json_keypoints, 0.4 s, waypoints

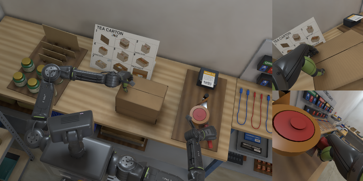R 435 -591 95, 27 -13 -95, 52 -81 26, 0, tips 10 54 111, 20 35 78, 5 37 77, -8 26 77, -19 27 77. L 524 -81 209, 4 -24 -97, -100 1 -5, 67, tips 16 -8 124, 21 -90 126, 4 -91 125, -12 -88 121, -28 -93 108. Base. Camera -322 -288 1582, 51 10 -85, 29 -95 7
{"right": {"points": [402.5, -575.1, 209.8, 429.7, -582.8, 92.7, 440.2, -599.0, 97.9], "thumb": [9.6, 54.0, 110.6], "index": [20.0, 34.8, 78.0], "middle": [5.3, 36.6, 77.0], "ring": [-8.0, 26.1, 76.5], "little": [-18.6, 27.2, 76.6]}, "left": {"points": [518.5, -52.3, 325.8, 480.5, -80.0, 207.2, 567.1, -81.1, 211.4], "thumb": [15.9, -8.5, 124.2], "index": [20.7, -89.8, 125.5], "middle": [4.0, -90.7, 124.8], "ring": [-12.0, -88.4, 121.5], "little": [-27.7, -93.1, 107.8]}, "base": [0.0, 0.0, 0.000]}

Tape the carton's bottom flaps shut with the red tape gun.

{"right": {"points": [460.8, -539.5, 287.5, 522.8, -567.5, 188.1, 537.1, -573.6, 200.7], "thumb": [12.5, 72.3, 99.8], "index": [19.5, 32.7, 71.7], "middle": [6.0, 34.2, 69.5], "ring": [-8.3, 25.8, 72.3], "little": [-16.1, 27.2, 73.5]}, "left": {"points": [518.3, -52.7, 316.1, 477.6, -80.1, 197.5, 568.6, -81.3, 201.5], "thumb": [14.7, -4.7, 124.3], "index": [20.7, -89.2, 125.5], "middle": [3.9, -90.9, 124.8], "ring": [-12.6, -90.9, 121.8], "little": [-27.6, -93.2, 108.0]}}
